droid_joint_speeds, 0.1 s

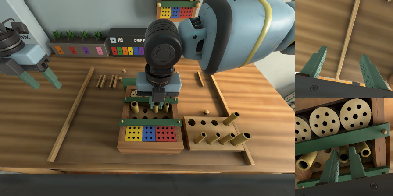R joints 135 19 -100 110 103 -80 89, 418 -28 106, 0 0 -100, -1 -100 0, 19. L joints 145 63 -104 113 104 -93 49, 455 319 165, 1 -1 -100, -1 -100 1, 61. Torso joints 382. Base. Head 0 53. Camera 197 0 436, 60 0 -80, 0 -100 0

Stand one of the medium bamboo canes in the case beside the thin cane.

[-0.01, -0.01, 0.00, 0.00, -0.01, 0.00, 0.00, 0.74, 0.00, 0.00, 0.00, 0.00, 0.00, 0.00, 0.00, 0.45, 0.000, 0.000, 0.000, 0.00, 0.00, 0.00]
